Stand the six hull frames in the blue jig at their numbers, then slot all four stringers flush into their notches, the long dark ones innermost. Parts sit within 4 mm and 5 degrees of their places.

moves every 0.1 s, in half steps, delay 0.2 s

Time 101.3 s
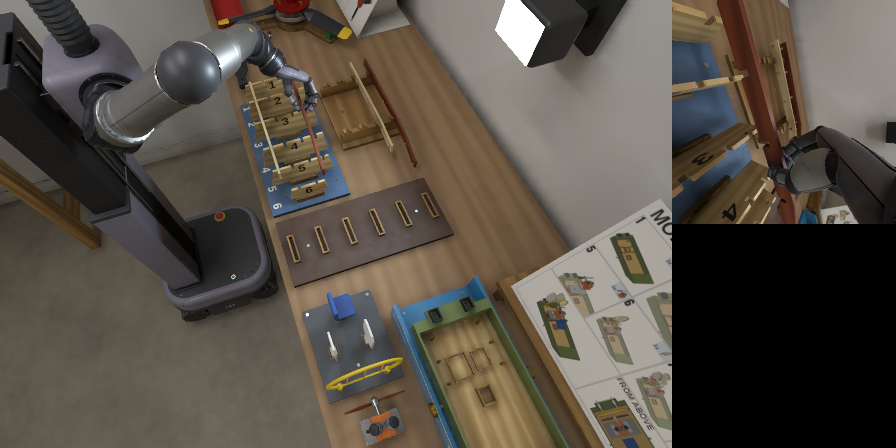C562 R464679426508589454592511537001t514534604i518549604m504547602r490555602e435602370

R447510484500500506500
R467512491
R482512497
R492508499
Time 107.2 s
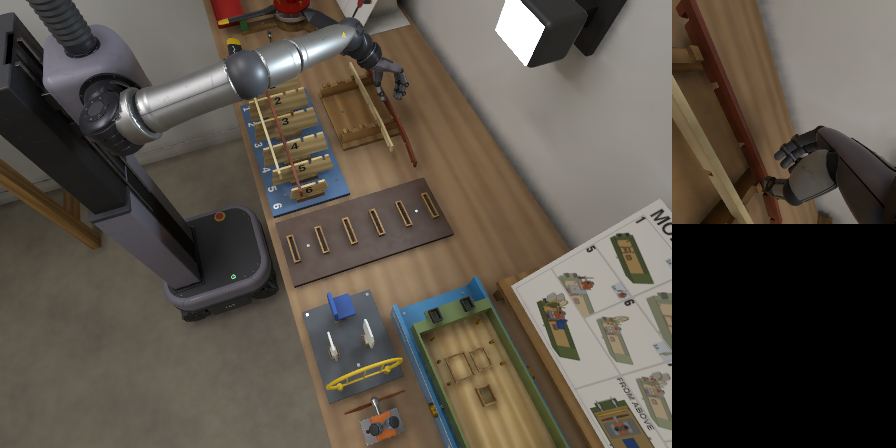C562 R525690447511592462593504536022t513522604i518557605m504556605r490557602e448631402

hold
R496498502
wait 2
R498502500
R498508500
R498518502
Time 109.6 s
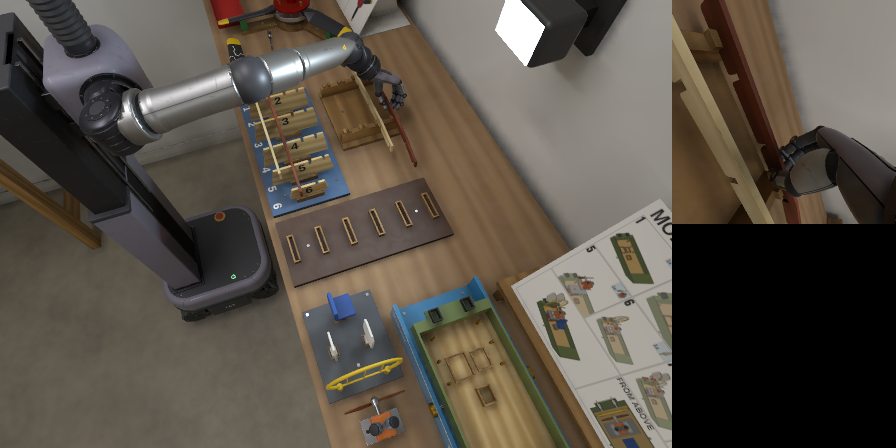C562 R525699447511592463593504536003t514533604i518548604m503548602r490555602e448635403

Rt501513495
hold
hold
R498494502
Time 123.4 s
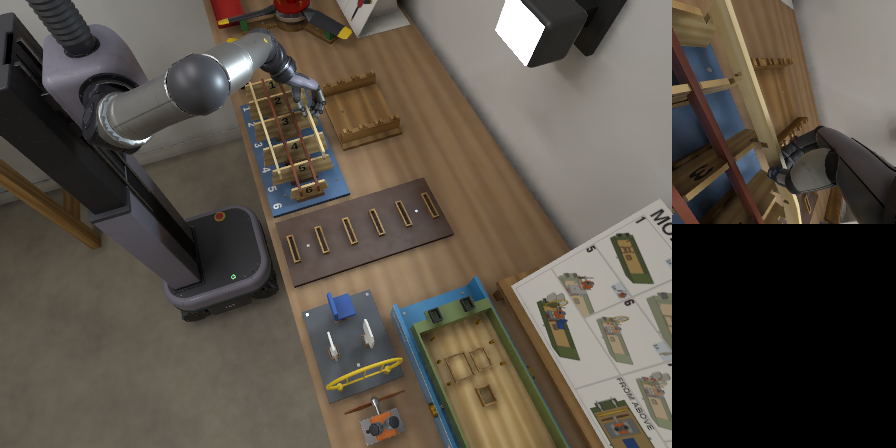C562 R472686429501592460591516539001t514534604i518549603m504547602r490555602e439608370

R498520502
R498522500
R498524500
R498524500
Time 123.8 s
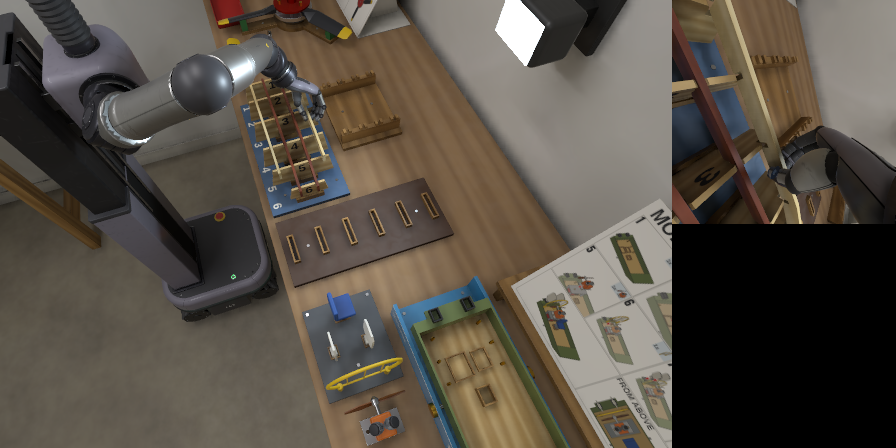C562 R472690429501592460591516539001t514534604i518549603m504547602r490555602e440609371

R498518502
R500512502
R498506502
hold
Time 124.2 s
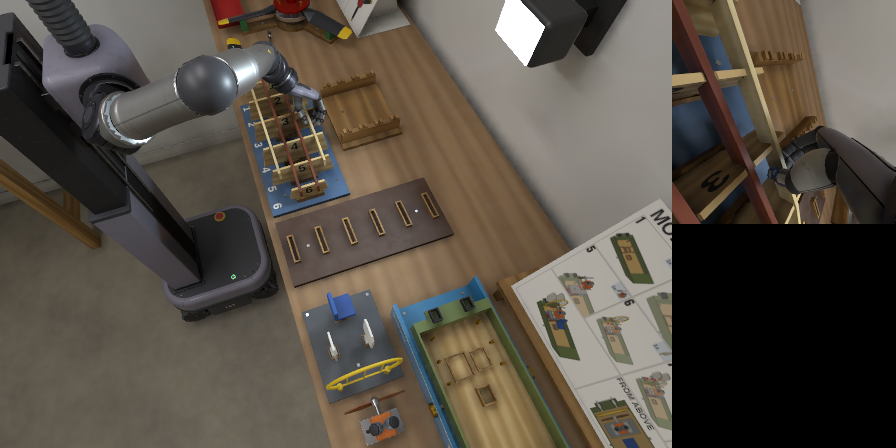C562 R472693429501592460591516539001t514534604i518549603m504547602r490555602e441610372

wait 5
Rt500506498i500497499m500498499
Rt500499500i500499500m500499500
R500494502t500498500i500501500m500501500r500502500
R498486502t500497500i500503500m500503500r500503500
R498470502t500497500i500504500m500504500r500505500e493492489
R494452502t500497500i500504500m500504500e489488485
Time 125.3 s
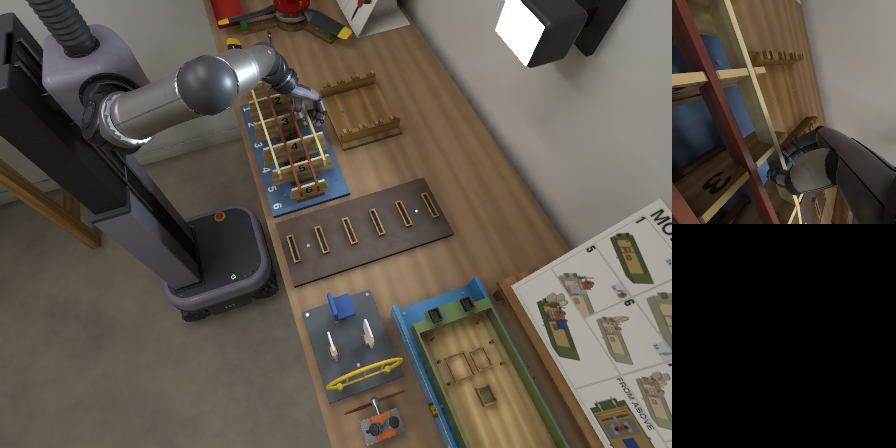C562 R472693429501592460591516539004t514532604i518550603m504548602r490556602e441610372

R492432505t500493500i500504501m500504502r500499500
R485416507t499493500i500502501
R479404510i500501501m500503502
R475398512498500500500t499497500i500501501m500503502e469462487
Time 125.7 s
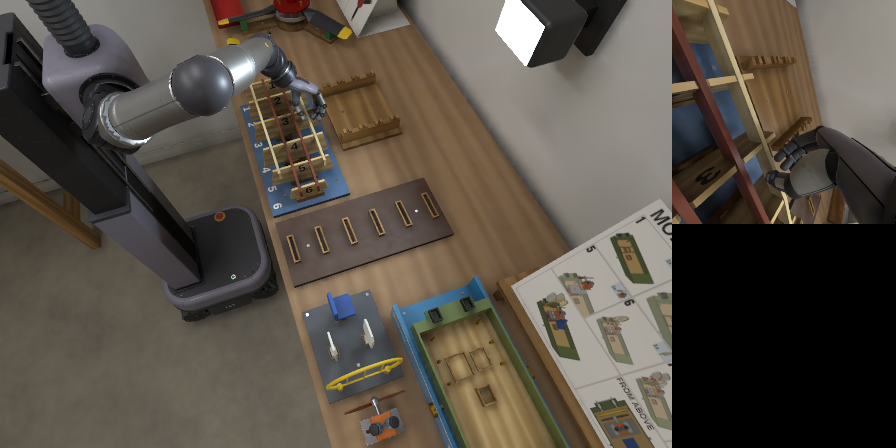C562 R471685429501592460591516539014t514527604i518555604m504553603r490559602e438606369

R475402514e471468492
R477416512e476474494
R483438511t500499500
R487458507
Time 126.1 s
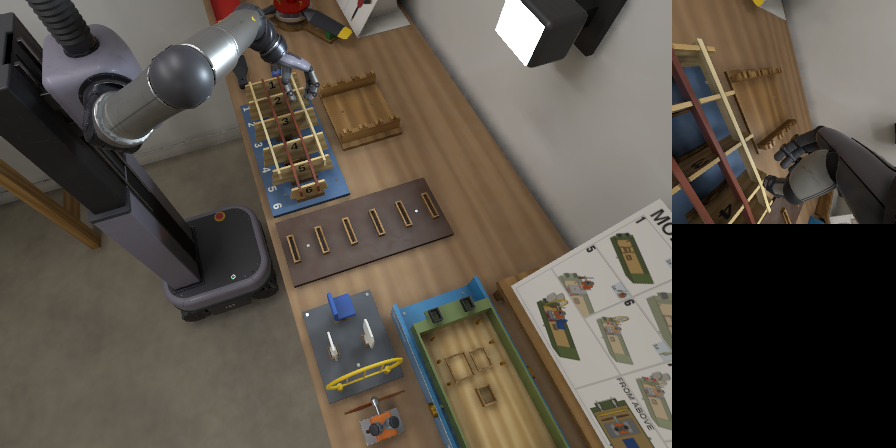C562 R467668431501592460591516539020t513523604i518556605m504556605r490557602e433600367

R492476505
hold
R498496502
hold
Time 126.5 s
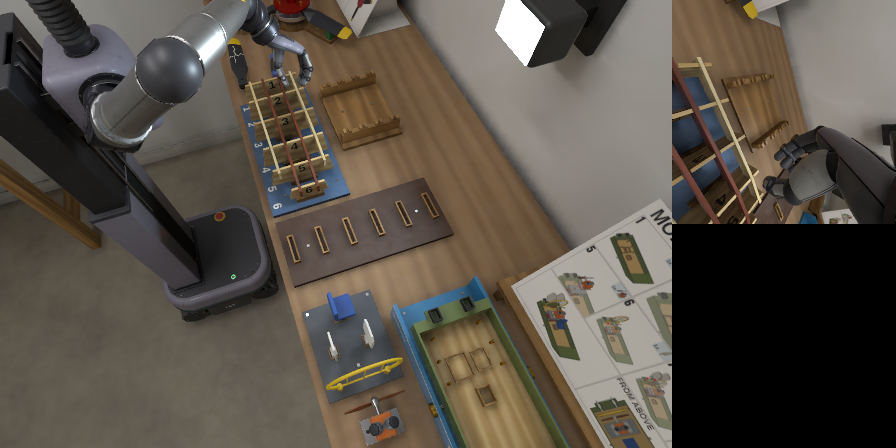C562 R465661432501592460591516539021t513522604i518556605m504556605r490557602e431598367

hold
hold
hold
R500500502
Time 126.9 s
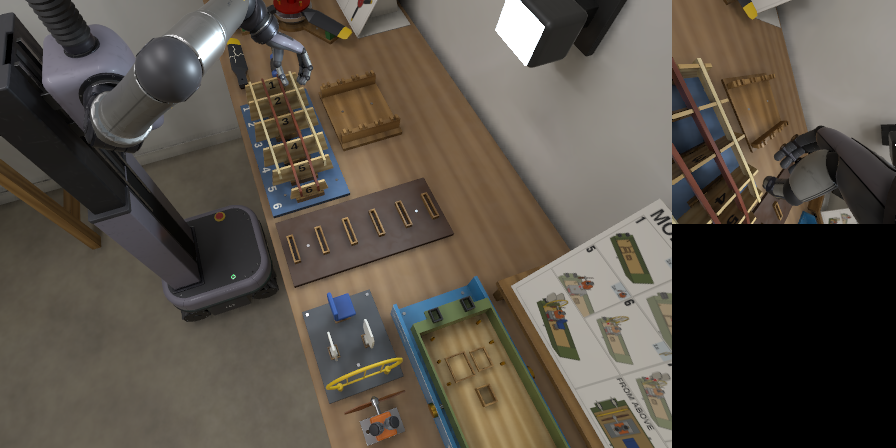C562 R465661432501592460591516539021t513522604i518556605m504556605r490557602e431598367

hold
hold
hold
hold
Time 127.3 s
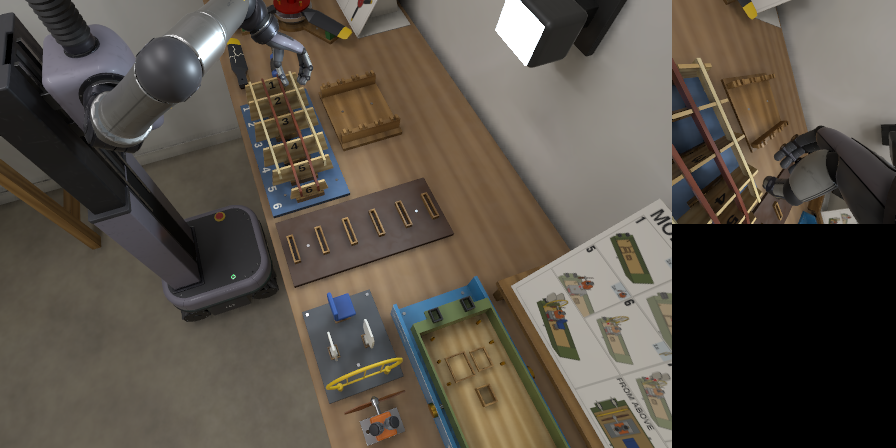C562 R466661432501592460591516539021t513522604i518556605m504556605r490557602e431598367

done
